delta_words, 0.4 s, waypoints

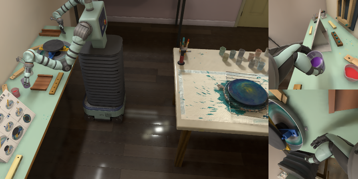R -716 1268 2111, 50 -4 -87, 4 100 -2, 37, tips 12 14 105, 18 64 105, 3 64 105. L -815 1207 1292, -40 91 -11, -34 -3 94, 47, tips 13 -8 104, 18 -68 105, 3 -69 105. Base. Camera 1376, 0 71 71, 100 0 0

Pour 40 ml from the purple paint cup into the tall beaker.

R right 0 open 1t500500500i500500500m500500500 L left 25 away 61 cw 18 close 15t501478497i500513498m500508498 B500500500
